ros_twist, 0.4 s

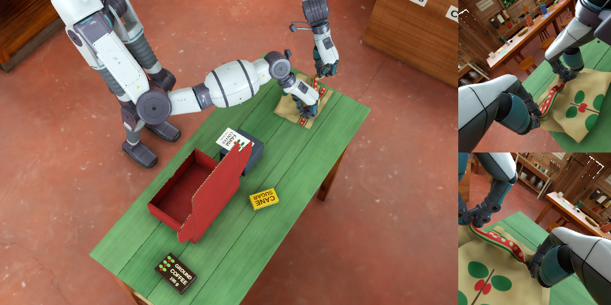R 781 130 20, 3 0 -100, 99 14 3, 0, tips 21 55 150, 30 65 154, 5 68 153. L 755 296 63, 0 1 -100, -94 35 1, 0, tips 20 -48 153, 30 -65 155, 7 -64 154. Base. Camera 1159 -896 1565, -28 40 -87, 81 58 0

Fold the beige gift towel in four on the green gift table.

right_twist: {linear: {x: -0.002, y: -0.006, z: 0.096}, angular: {x: 0.00, y: 0.00, z: 0.00}}
right_gripper: {position: 0.000}
right_thumb: {thumb_x: 0.000, thumb_y: 0.000, thumb_z: 0.000}
right_index: {index_x: 0.000, index_y: 0.000, index_z: 0.000}
right_middle: {middle_x: 0.000, middle_y: 0.000, middle_z: 0.000}
left_twist: {linear: {x: 0.009, y: -0.003, z: 0.054}, angular: {x: 0.00, y: 0.00, z: 0.00}}
left_gripper: {position: 0.000}
left_thumb: {thumb_x: 0.000, thumb_y: 0.000, thumb_z: 0.000}
left_index: {index_x: 0.000, index_y: 0.000, index_z: 0.000}
left_middle: {middle_x: 0.000, middle_y: 0.000, middle_z: 0.000}
cmd_vel: {linear: {x: 0.000, y: 0.000}, angular: {z: 0.000}}
